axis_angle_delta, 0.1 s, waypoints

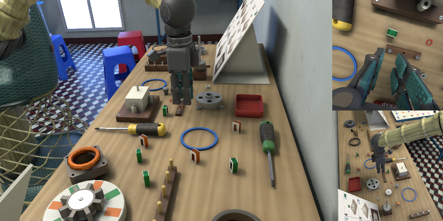R 689 -670 65, 0 0 -100, 39 92 0, 23. Camera 562 -1341 423, 10 86 -51, 98 -16 -8

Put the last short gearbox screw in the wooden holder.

position: -4.7 0.1 2.3; rotation: -0.01 0.01 -1.00 27.5; gripper: 3.2
